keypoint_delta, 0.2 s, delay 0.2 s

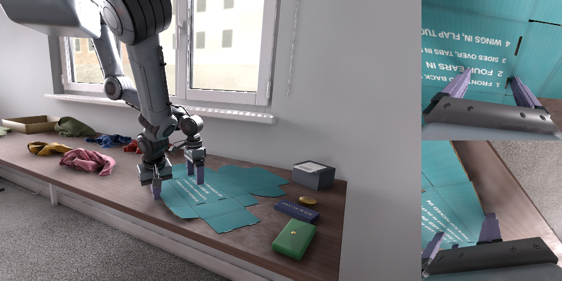R -163 361 749, -4 94 35, -89 12 -43, 0. L -48 371 941, 8 100 4, -43 0 90, 90. Base. Camera 387, 1 23 97, 100 -4 0

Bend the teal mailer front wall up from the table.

R517467503528484529522494524 L497508500499500505502501497 B500500500
